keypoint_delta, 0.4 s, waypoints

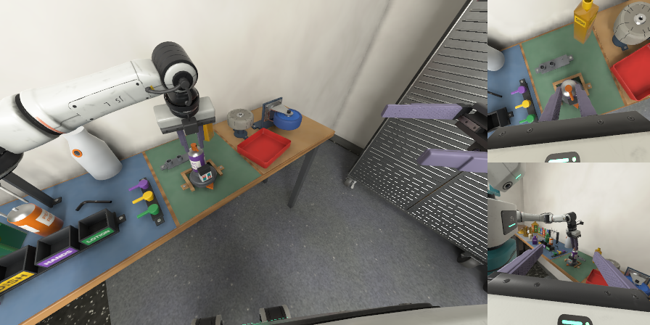R 285 162 237, -98 7 19, 19 0 98, 128. L -158 329 399, -15 93 32, 91 0 42, 34. Camera 479, 0 71 70, 100 0 0

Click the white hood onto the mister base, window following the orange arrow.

R500500500499500500500500500 L500491501500501499500501499
